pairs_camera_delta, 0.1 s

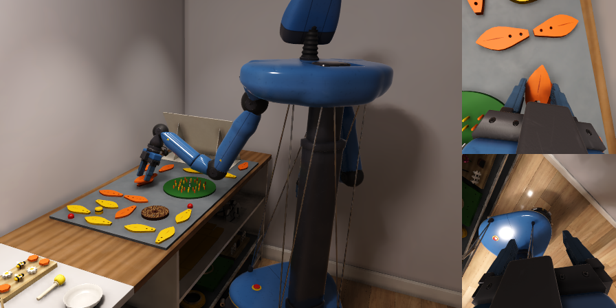R 405 216 2141, -4 95 32, 91 -10 40, 94. L -409 103 1870, -37 93 5, -69 -30 66, 51. Base. Camera 1527, 4 -95 -32

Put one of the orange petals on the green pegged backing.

R: position x=+0 y=+0 z=+0 | L: position x=+59 y=+10 z=-13 rotation rx=-2.1 ry=+10.1 rz=+4.1 grip=-10 | base forward=+0 left=+0 turn_left=+0.0
